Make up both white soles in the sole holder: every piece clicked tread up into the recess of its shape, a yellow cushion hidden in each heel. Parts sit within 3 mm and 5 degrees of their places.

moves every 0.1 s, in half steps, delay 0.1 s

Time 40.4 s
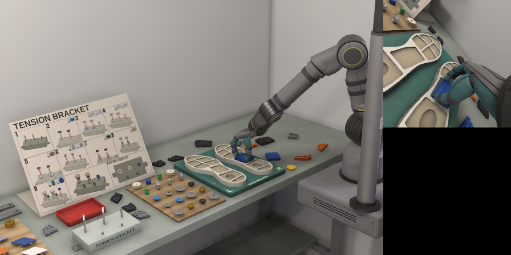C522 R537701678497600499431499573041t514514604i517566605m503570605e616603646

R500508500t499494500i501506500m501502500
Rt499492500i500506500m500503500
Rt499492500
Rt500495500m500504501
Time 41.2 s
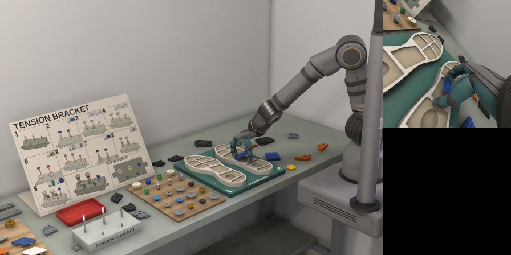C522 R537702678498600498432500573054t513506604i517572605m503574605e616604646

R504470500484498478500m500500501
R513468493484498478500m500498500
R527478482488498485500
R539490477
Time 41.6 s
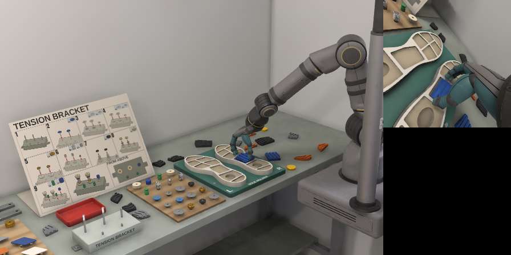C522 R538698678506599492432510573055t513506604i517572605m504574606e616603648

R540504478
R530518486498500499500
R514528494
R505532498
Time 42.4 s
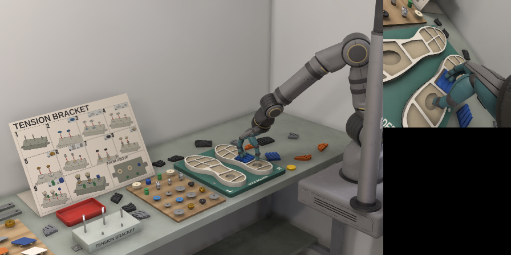C522 R543700675508599491432513572053t513505604i517572605m503571603e620602648

R505516498
R505502498i501502501m500504504
R505496498m500505504
R505496498i501502500m500505504
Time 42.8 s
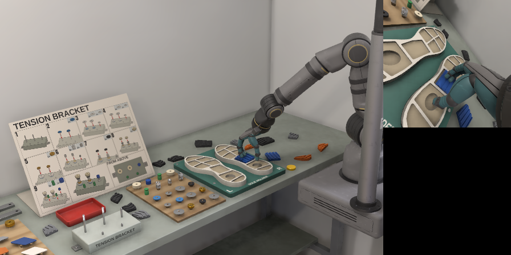C522 R543700674508599491432512572053t513505604i517572605m503571604e620603648

Rm500505503
R504502502i500500499
Ri500499500
Rm500503500
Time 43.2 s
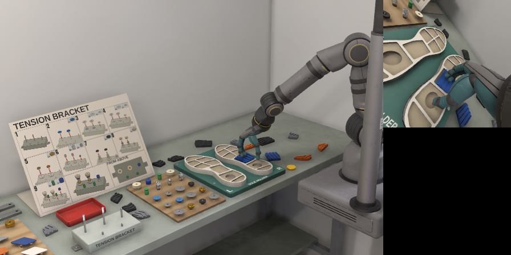C522 R544699674509599490432514572055t513505604i518573605m503573607e621602648

R503502504
R504484511502500501500
R504466522504500504500m500502500
R505462543513500513500m500500499
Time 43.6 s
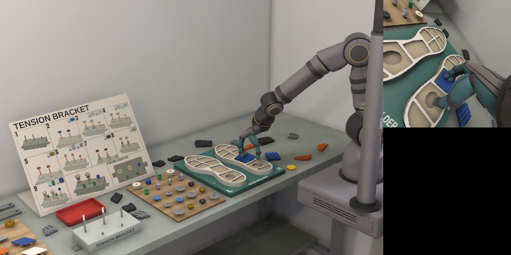C522 R544698674510599490432514572055t513506604i518573606m504575607e622602648

R508472555518500518500m500498499
R509486549517500515500m500498499
hold
R502498514504500504500
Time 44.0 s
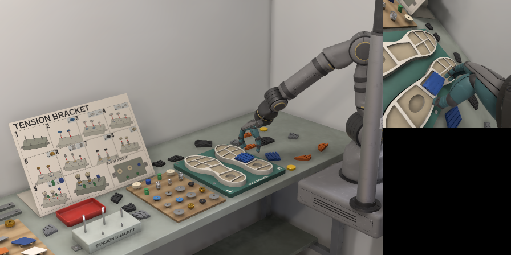C522 R545694681502600497431504573055t513505604i518572606m503574606e627602649

Rm500499500
R501500503
hold
hold
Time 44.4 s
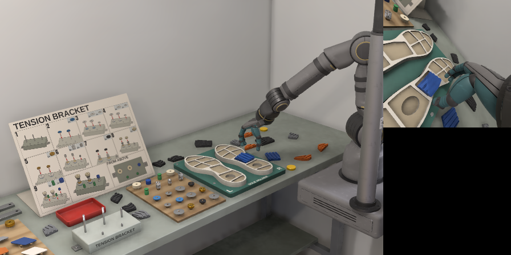C522 R545693683501600499431501573054t513505604i518572606m504573606e627602650

hold
hold
R499500502
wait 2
R495504524511502510500
R488510541520502519500
R486522555526502524500
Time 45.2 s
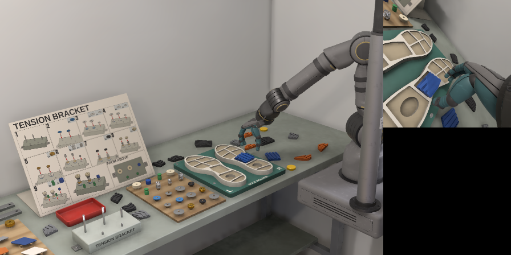C522 R545694684499600502432498573054t513505604i518572606m504573606e627602650

R483530552526500524500
R488534537518498518500
R491532518
R496524507
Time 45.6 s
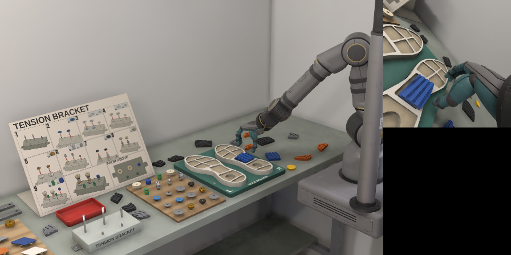C522 R542698692487598514433481572054t513505604i518572606m504573606e621602649

hold
R497504501
R495500497
R494498495
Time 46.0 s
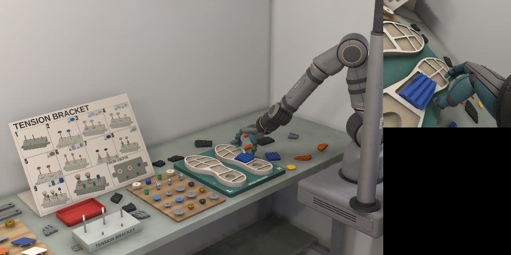C522 R541700692486598515433479571054t513505604i518572606m504573606e618603649

R494500495
R494500495
R494500495
R492500494
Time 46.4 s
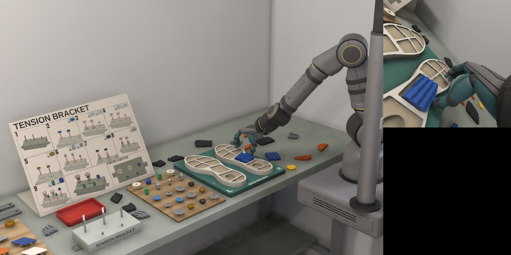C522 R540700691486598515433479571054t513505604i518572606m504573606e618603649

R493500496
R495500497
R496498498
R499494502t501501501
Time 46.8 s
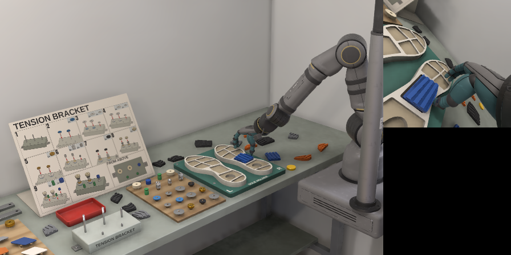C522 R539700691486598515433479571054t511505604i518572606m504573606e617603649

R503488504t502501501
R504478504
R504470504t501500500
R503474504
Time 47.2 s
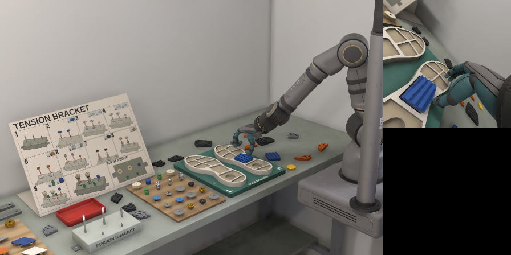C522 R540699691486598515433479571054t513506605i518572606m504573606e618603649

hold
hold
hold
hold
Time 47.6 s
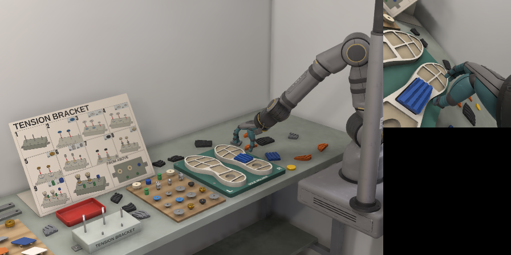C522 R540696691486598515433479571054t513506605i518572606m504573606e621602649

R505498482491502491500
R510498462482502482500
R515498440471500472500
R517500426464498469500
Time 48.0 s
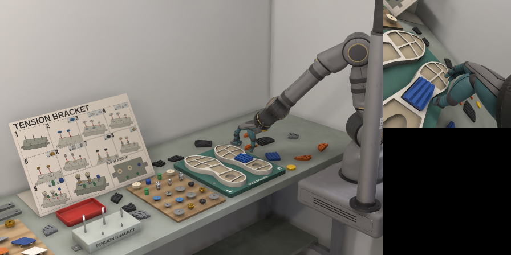C522 R541696688491599511433486573054t513506605i518572606m504573606e622602649

R515506427464498469500
R513514435469498473500
R509524455478498482500
R505530476
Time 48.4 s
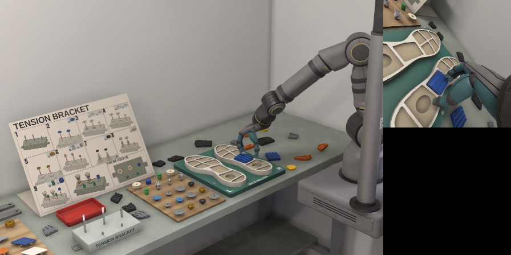C522 R543697676507600494432509573054t513506605i518572606m504573606e623602649

R505532491494500495500
R503532499
R503532499
R504532500m500501502
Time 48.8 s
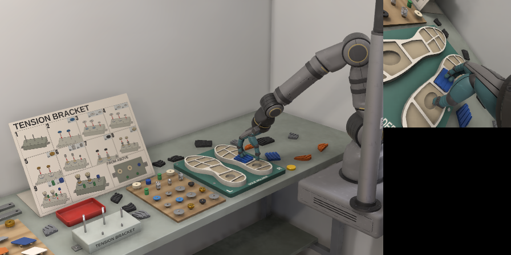C522 R543700674509599491432513572053t513506605i518572605m503572603e620602648

R505530498i500501500
R505526498i500502500m501503503
R505512498
R507498499m501504504
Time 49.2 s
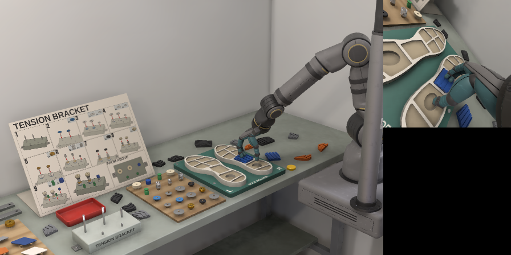C522 R543700675507599492432511572052t513506605i518571605m503571603e620602648

R505496498i500503500m501505504
hold
Ri500501500m501504502
R502504501i500499500
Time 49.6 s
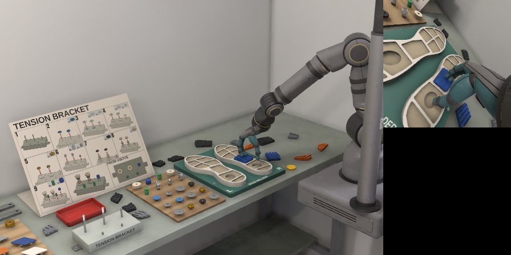C522 R544699674509599491432513572055t513506605i518574605m503573606e621602648

hold
hold
R501488503m500500499
R504472506499500502500m500499499
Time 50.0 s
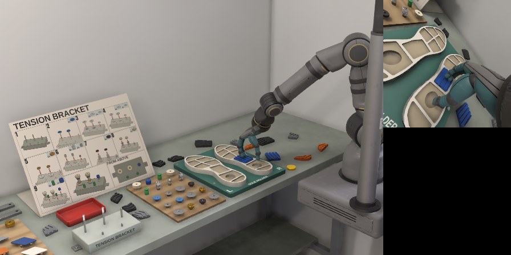C522 R544699674510599490432514572055t513506605i518573605m504575607e621602648

R507462526505500507500m500498498
R512464547513500513500m499498499
R516478557517500515500
R515490555517500515500
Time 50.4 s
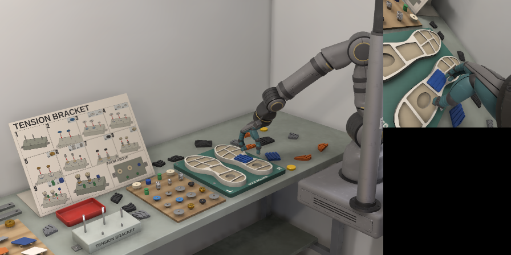C522 R545694678506600493432509573054t513506605i518573605m504573605e625602649

R510498538
hold
hold
hold
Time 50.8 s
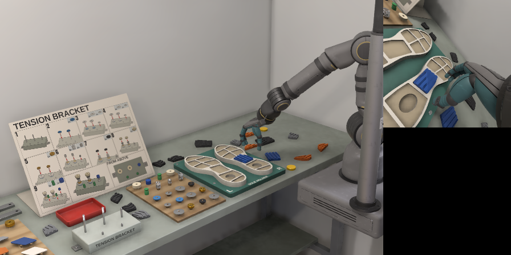C522 R546693684501600499432501573054t513506605i518573605m503573605e628602649

hold
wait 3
R479502514506500505500
R457506528512500511500
R435510541516500517500
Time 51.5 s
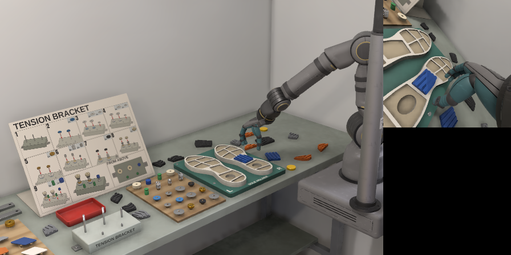C522 R545693685499600501432499573054t513506605i518573605m503573605e628602649

R425512547520500519500
R424516549520500519500
R430520545518500518500e420522491
R450528533513500513500
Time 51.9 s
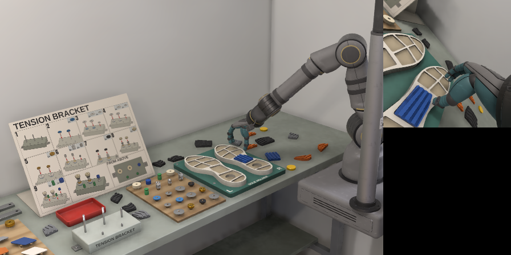C522 R534696692491599511432486572054t513506605i518573605m503573605e617603649

R470530519
R488524510
hold
R503504499
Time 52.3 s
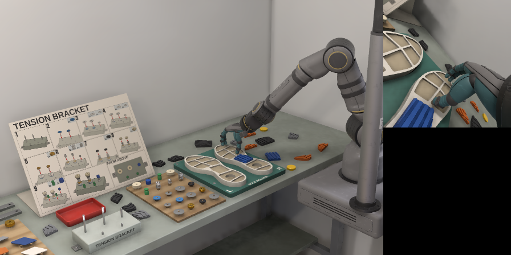C522 R528700695486598515433479572054t513506605i518573605m503573605e608606648

R506500496
R510498494
R512500495
hold
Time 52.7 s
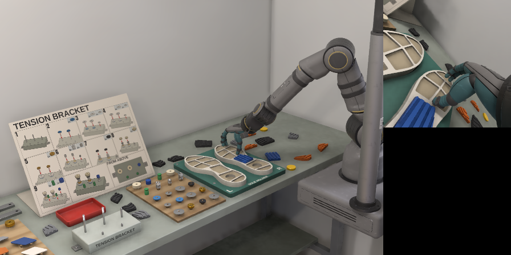C522 R529700695486598515433479571054t513506605i518573605m503573605e608606648

R506500501
R501494503
R497488505
R496478504
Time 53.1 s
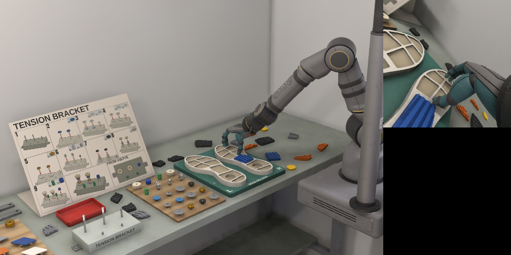C522 R530700694486598515433479572053t513507605i518573605m503573605e609606648

R498470504
R499474502
hold
hold
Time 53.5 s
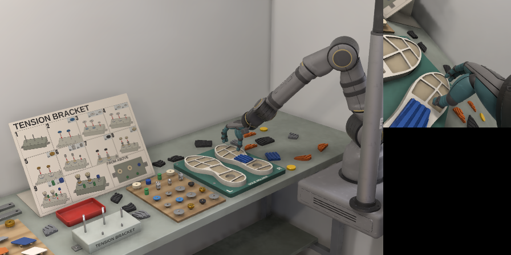C522 R529696695486598515433479572054t513506605i518573605m503573605e611605648

hold
hold
R512500486494500495500
R525500468488500489500
R538498447479500483500
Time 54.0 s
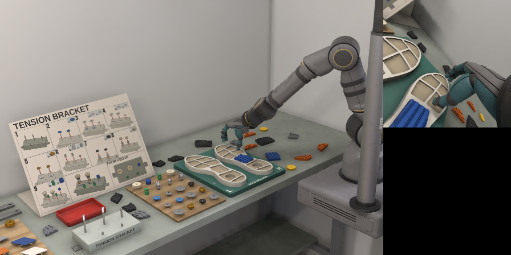C522 R529696694486598515433480572054t513506605i518573605m503573605e612605648

R549498435475500478500
R550500427472500475500
R552502423471498472500
R549508430474498476500
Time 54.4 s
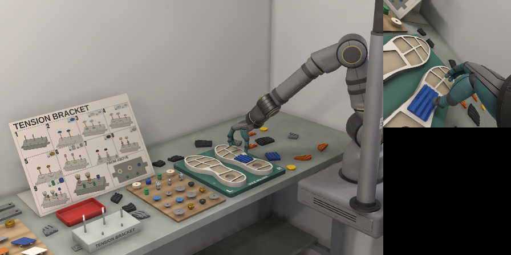C522 R536696685496600504432494573054t513506605i518573605m503573605e618603649

R540514442477498479500
R526522462485500486500
R514530480
R505534494
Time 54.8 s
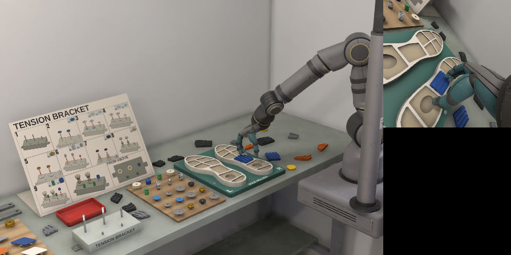C522 R543697675507599492432511572054t513506605i518573605m503573605e622602649

R503534499498500499500
R502528501
R502528501m501501501
hold
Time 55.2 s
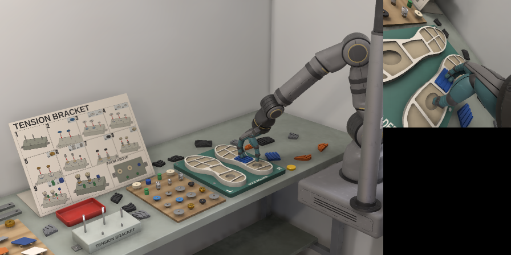C522 R543700674507599491432512573053t513506605i518572605m503572605e620602648

R503520499i500502501m501502501
R504506500m501503501
R505494498i500503501m501504502
R504492500i500503501
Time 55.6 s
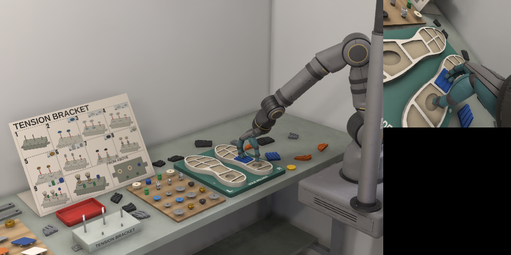C522 R543700674507599492432510573052t513506605i518571605m503571605e620602648

R502492501m501503501
Ri500499500
Rm500500499
Rm499499500
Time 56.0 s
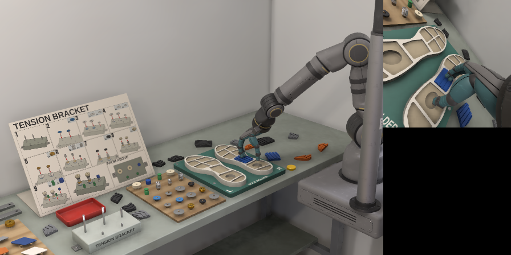C522 R544699674509599490432513572056t513506605i518574606m504575606e621602649

Rm499498500
R502494510500502500500t500504500i500497500m500495500
R503484526500504500500
R507474553502510501500i500496500m500495500
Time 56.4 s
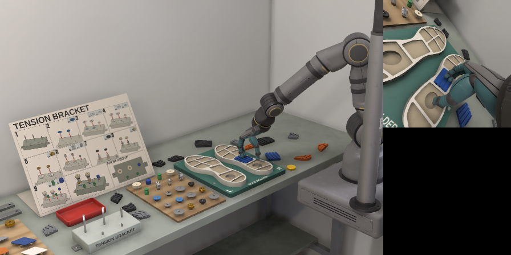C522 R544699674509599490433513573051t513507605i518571606m504571606e621602649

R511472584503516504500t500503500i500496500m500495500
R516474615504520504500t500500499i500500499m500499500
R519478640506524505500t500505499i500497499m500498499
R525482654506526505500t500501500i500498500
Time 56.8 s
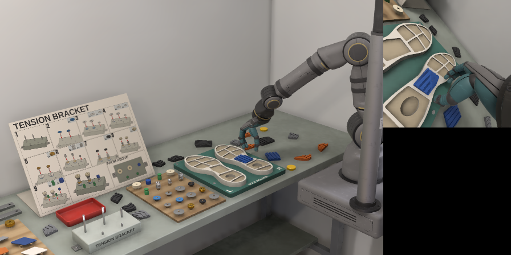C522 R545695687507599491438511578045t513510604i518568605m504567606e622602650

R529488660509528505500t500502500m500498499
R532492664509528505500t500506500i500496500m500497500
R534498663509526505500t500502500i500499500m500500501
R536502664509524505500t499500500
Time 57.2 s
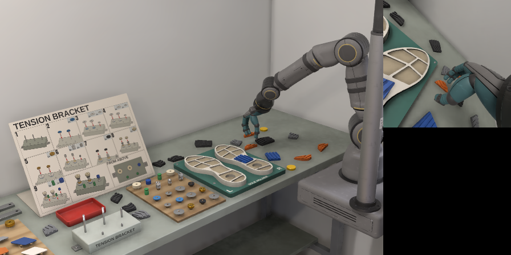C522 R549693711503600494450507586037t513515604i518565605m504564605e618603653

R539506663509522505500t500498500m500501500
R540512657507522504500i500501500
R538516647507520504500t500499500
R532524624505518503500
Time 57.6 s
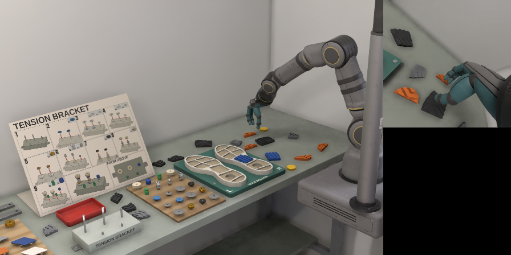C522 R555694736501600497461503592039t513514604i518565605m504565605e611606660

R526530596505512503500
R518530563504508502500
hold
R504510513
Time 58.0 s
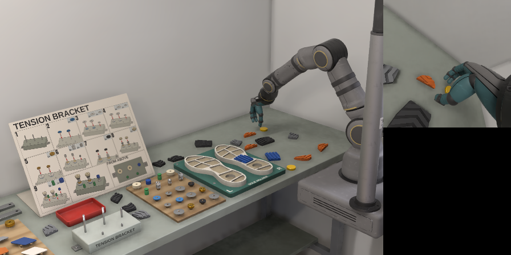C522 R559698751500600499467501595039t513513604i518566605m504565605e606611669

hold
hold
hold
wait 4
R484514505501500498500
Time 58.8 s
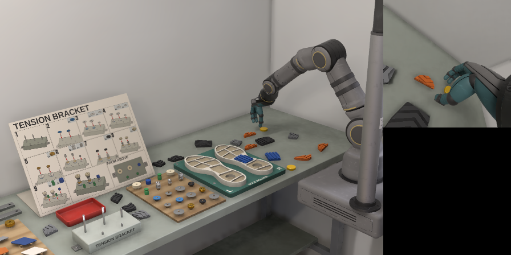C522 R559699752499600500468500595039t513513604i518566605m504565605e605612670

R467530508
R454544506
R454550502
R470548498
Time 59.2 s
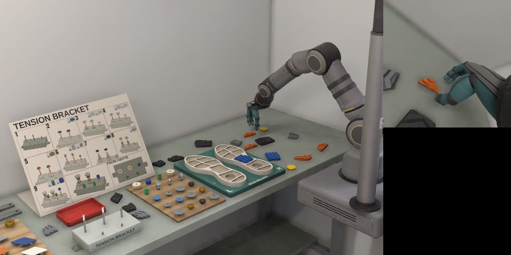C522 R554703752501600500468500595040t513513604i518566605m504565605e602615672

R483544498
R496530500
R500518500
hold
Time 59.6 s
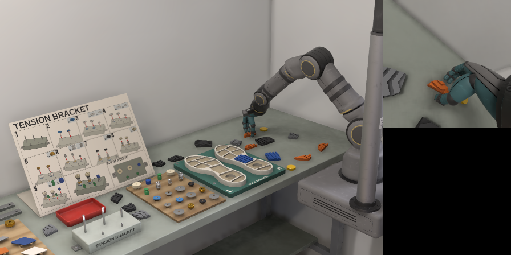C522 R551710752500600500468500595039t513513604i518566605m504565605e597619673

hold
hold
R502500501t500505500i500495500m500495500
R502498501
hold
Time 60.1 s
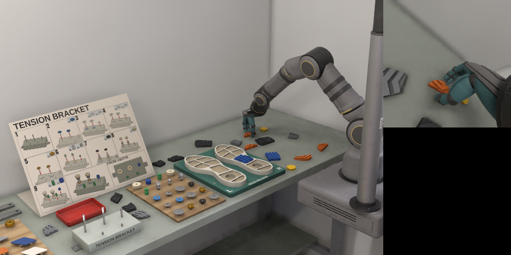C522 R551710752500600500468500595036t513515604i518564605m504563605e596619673

Rt500504500i500495500m500495500
Rt500504500i500495500
R500498500m500495500
Rt500504500i500495500m500495500
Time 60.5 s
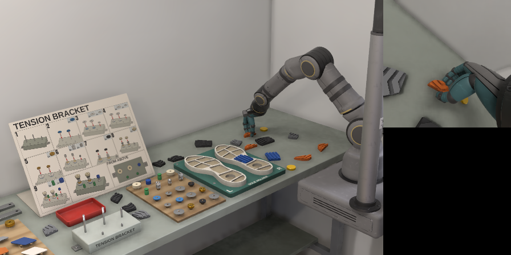C522 R551710752500600500468500595025t513520604i518558605m504558605e597619673

Rt500504500i500495500m500495500
Rt500504500i500495500m500495500
Rt500499500i500501500m500495500
Rt500503499i500498499m500500499
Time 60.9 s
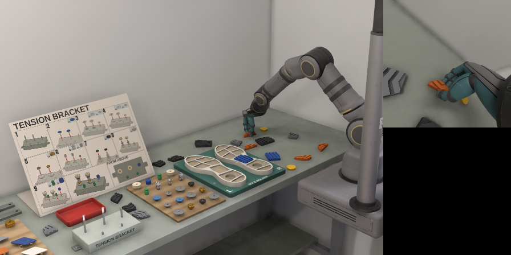C522 R551710752500600500468500595019t513521605i518554606m504553606e597619673

Rt500508498i500495498m500500499
Rt501513497i500492498m500499499
Rm500497499
hold
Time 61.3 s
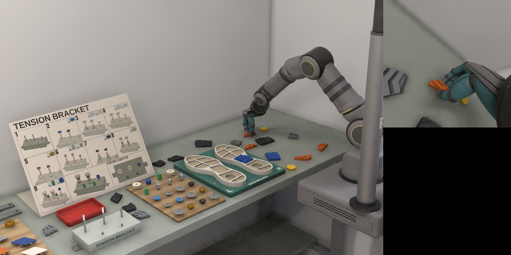C522 R551710752500600500468500595018t513523604i518554605m504553605e597619673

Rt501510498m500496499
hold
R502496501500498500500
R501478498500496500500
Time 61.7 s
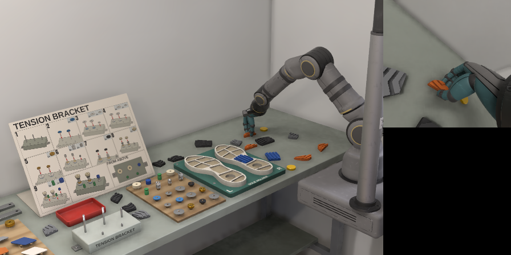C522 R551710752500600500468500595017t513523604i518554605m504552605e597619673

R502460492500490500500
R503450468500468500500
R504452444500444500500
R505460420500422500500
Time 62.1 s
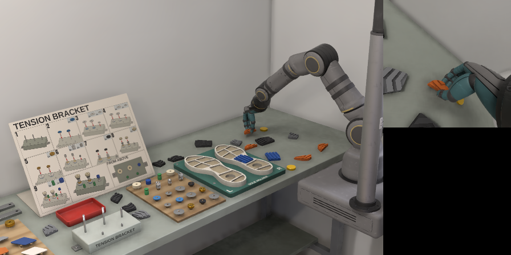C522 R551704750500600500460500592017t513523604i518554605m504552605e600616672

R504468408500408500500e617462516
R503472401500400500500e615474520
R502476398500396500500e609486524
R500478397499394502500
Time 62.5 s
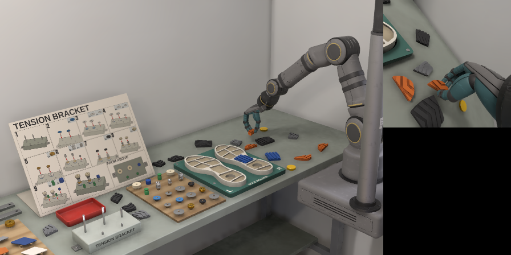C522 R552700736501600500423501563017t513523604i518554605m504552605e617609674

R501482395499394502500
R501484395499394502500
R502486394499394502500
R504490394497394501500
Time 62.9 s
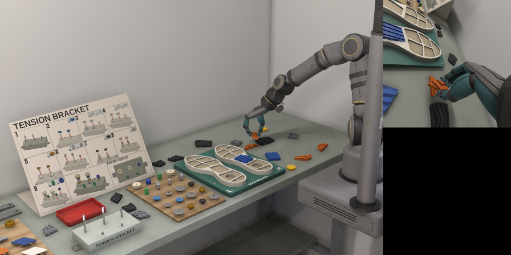C522 R552698719501600501401501513017t513523604i518554605m504552605e630609678

R504492394497394501500
R504494394497394501500
R504496394497394501500
R504496394498392499500
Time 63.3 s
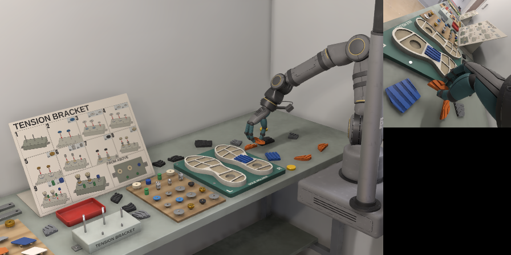C522 R553697703500600502409501458017t513523604i518554605m504552605e635612682

R504498394498394499500
R504498394498394499500
R505502393496394498500
R504502394498394499500
